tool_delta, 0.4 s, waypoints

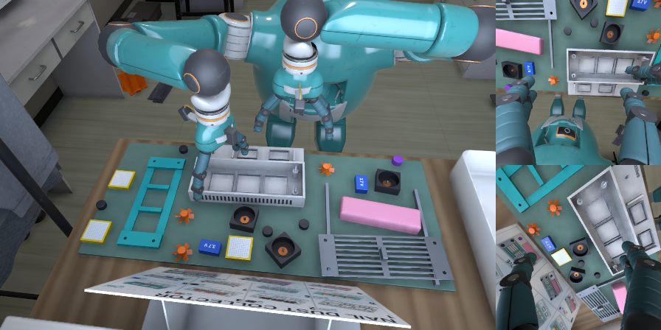R -75 549 460, -1 100 1, 56 0 83, 126, tips 0 -74 146, 12 72 147, -12 72 147. L 78 501 527, 0 100 0, -99 0 11, 126, tips 0 74 146, 12 -72 147, -12 -72 147. Base. Camera 1519, -3 76 65, 100 3 0

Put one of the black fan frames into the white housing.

R488501521500500458469t500516500i500480500m500480500 L491431535500500460469t500484500i500520500m500520500 B500500500
